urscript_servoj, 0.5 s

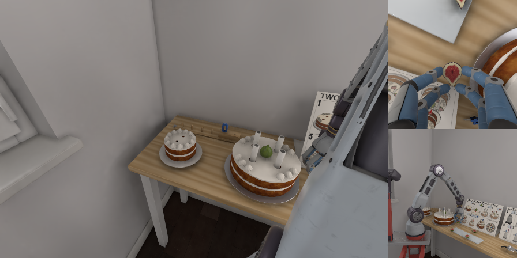R joints 66 22 120 0 38 -130, 503 -418 55, 0 0 -100, 43 90 0, 32, tips 18 -24 146, 18 25 147, -18 13 144, -18 -13 143. Torso joints 297. Base. Head -26 34. Camera 323 152 507, 74 -36 -57, -43 -90 0
servoj([1.1453, 0.3782, 2.0964, -0.0031, 0.6623, -2.2691])
rq_move(189)
set_thumb([0.018, -0.024, 0.146])
set_index([0.018, 0.025, 0.147])
set_middle([-0.018, 0.013, 0.144])
set_ring([-0.018, -0.013, 0.143])
set_torso([0.297])
set_base([0.000, 0.000, 0.0000])
set_head([-0.4493, 0.6016])

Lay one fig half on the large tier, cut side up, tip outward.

servoj([0.9959, 0.2951, 1.8551, 0.0002, 0.9860, -1.9785])
rq_move(219)
set_thumb([0.018, -0.016, 0.144])
set_index([0.018, 0.014, 0.144])
set_middle([-0.018, 0.013, 0.143])
set_base([0.000, 0.000, -0.0001])
